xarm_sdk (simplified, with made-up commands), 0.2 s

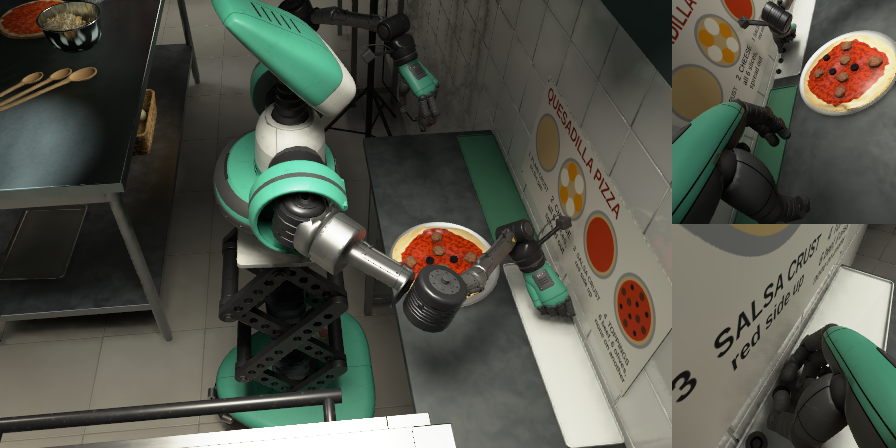R 616 -256 19, 49 9 -87, 16 -99 -2, 4, tips 17 33 106, 18 60 108, 6 44 74, -10 40 66, -22 39 60. L 330 190 236, 1 1 -100, -59 81 0, 62, tips 15 -8 124, 24 -85 125, 6 -86 125, -9 -40 66, -21 -39 59. Base. Camera 32 -1015 1162, 6 68 -73, 100 -9 -1
right.set_servo_cartesian([616.2, -255.8, 19.2, -179.0, -30.0, 8.6])
right.set_gripper_position(34)
right.move_thumb(17.4, 32.8, 106.3)
right.move_index(18.1, 59.5, 107.9)
right.move_middle(6.0, 43.8, 74.2)
right.move_ring(-9.7, 40.3, 66.1)
right.move_little(-21.5, 39.1, 59.8)
left.set_servo_cartesian([330.4, 190.0, 235.8, -179.9, 0.7, -144.1])
left.set_gripper_position(552)
left.move_thumb(14.5, -8.3, 124.2)
left.move_index(23.7, -85.3, 125.4)
left.move_middle(6.0, -85.9, 125.2)
left.move_ring(-9.5, -39.9, 65.8)
left.move_little(-21.0, -39.2, 59.4)
base.move(0.0, 0.0, 0.0)

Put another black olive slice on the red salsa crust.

right.set_servo_cartesian([616.2, -255.9, 19.3, -179.0, -30.0, 8.6])
right.set_gripper_position(1)
right.move_thumb(18.3, 37.2, 104.0)
right.move_index(19.5, 53.6, 105.0)
right.move_middle(6.0, 43.9, 73.4)
right.move_ring(-9.8, 39.7, 65.7)
right.move_little(-21.4, 39.1, 58.8)
left.set_servo_cartesian([330.3, 190.0, 235.8, -179.9, 0.7, -144.1])
left.set_gripper_position(548)
left.move_thumb(14.5, -8.2, 124.2)
left.move_index(23.6, -85.7, 125.4)
left.move_ring(-9.5, -40.0, 65.3)
left.move_little(-20.5, -39.3, 59.3)
